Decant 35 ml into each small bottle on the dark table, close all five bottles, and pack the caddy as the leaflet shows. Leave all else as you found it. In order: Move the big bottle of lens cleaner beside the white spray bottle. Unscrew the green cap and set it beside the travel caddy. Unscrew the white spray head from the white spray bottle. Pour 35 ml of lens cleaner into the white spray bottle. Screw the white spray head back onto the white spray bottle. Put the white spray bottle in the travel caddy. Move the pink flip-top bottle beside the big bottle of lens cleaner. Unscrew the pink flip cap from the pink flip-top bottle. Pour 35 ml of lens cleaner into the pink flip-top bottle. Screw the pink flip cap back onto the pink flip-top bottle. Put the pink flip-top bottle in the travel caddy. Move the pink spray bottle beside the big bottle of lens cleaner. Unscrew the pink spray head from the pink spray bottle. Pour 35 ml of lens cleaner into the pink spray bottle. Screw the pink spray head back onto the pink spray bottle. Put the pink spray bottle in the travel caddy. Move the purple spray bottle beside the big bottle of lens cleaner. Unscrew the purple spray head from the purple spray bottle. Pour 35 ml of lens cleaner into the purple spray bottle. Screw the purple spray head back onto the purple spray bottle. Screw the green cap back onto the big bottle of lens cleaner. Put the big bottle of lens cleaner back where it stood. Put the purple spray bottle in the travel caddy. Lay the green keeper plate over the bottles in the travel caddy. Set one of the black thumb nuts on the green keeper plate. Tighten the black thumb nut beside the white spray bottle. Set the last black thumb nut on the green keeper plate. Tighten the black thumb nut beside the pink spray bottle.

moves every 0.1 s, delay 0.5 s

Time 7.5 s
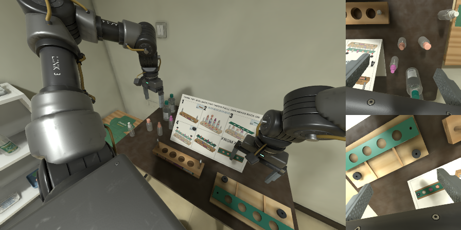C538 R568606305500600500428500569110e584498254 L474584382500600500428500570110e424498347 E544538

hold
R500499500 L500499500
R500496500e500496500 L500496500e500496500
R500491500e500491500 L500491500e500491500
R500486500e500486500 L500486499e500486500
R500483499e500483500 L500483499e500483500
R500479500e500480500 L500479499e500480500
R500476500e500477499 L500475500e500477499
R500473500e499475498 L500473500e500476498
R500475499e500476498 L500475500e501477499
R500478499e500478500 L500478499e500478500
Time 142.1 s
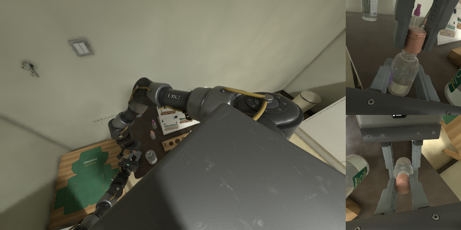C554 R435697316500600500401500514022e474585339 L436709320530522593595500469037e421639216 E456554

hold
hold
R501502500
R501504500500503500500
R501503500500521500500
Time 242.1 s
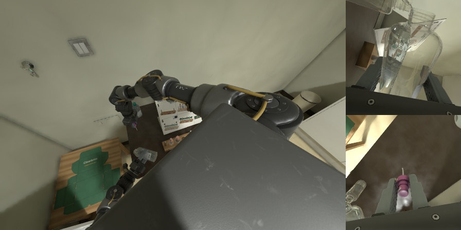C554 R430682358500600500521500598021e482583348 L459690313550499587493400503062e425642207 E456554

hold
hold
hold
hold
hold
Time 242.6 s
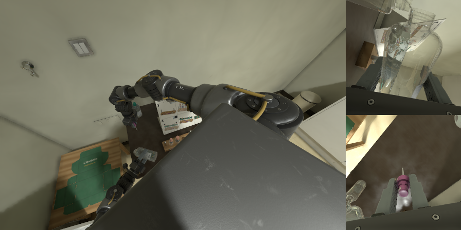C554 R430682358500600500521500598021e482583348 L459690313550498587492400503062e425642207 E456554

hold
hold
hold
hold
hold
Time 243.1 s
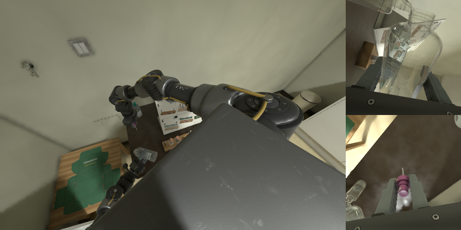C554 R430682358500600500521500598021e482583348 L459690313550498587492400503062e425642207 E456554

hold
hold
hold
hold
hold
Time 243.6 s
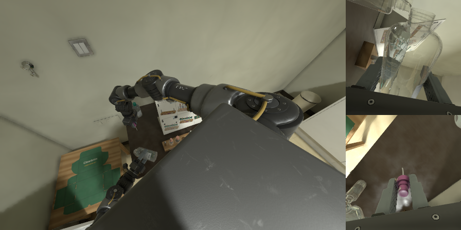C554 R430682358500600500521500598021e482583348 L459690313550498587492400503062e425642207 E456554

hold
hold
hold
hold
hold
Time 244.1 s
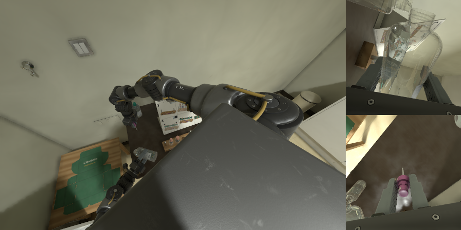C554 R430682358500600500521500598021e482583348 L459690313550498587492400503062e425642207 E456554

hold
hold
hold
L500499500
hold
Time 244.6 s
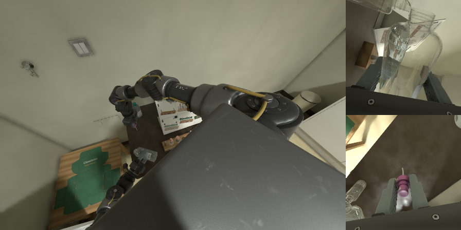C554 R430682358500600500521500598021e482583348 L459690313550498587492400503062e425642207 E456554

hold
hold
hold
hold
hold
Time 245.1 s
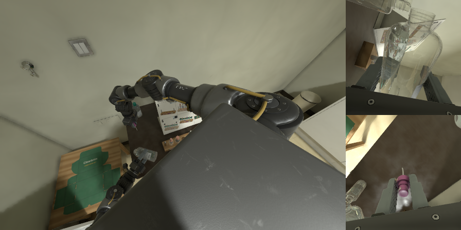C554 R430682358500600500521500598021e482583348 L459690313550498587492400503062e425642207 E456554

L500502500501500502500
L500504500502500505500
L500505500502500507500
L501505500502500506500
L500503500501500504500
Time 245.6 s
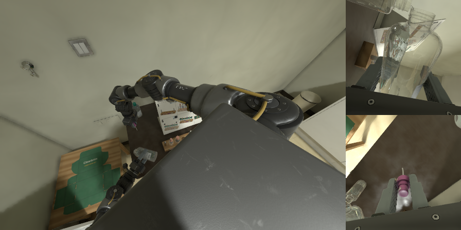C554 R430682358500600500521500598021e482583348 L459690313550498587492400503062e425642207 E456554

hold
hold
hold
hold
hold
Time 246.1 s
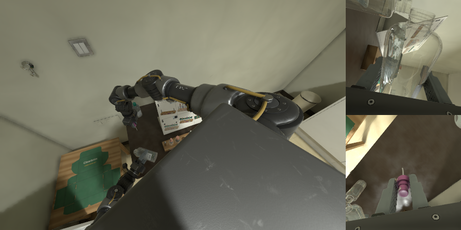C554 R430682358500600500521500598021e482583348 L459692313550500586501400500062e425642208 E456554

hold
hold
hold
hold
hold
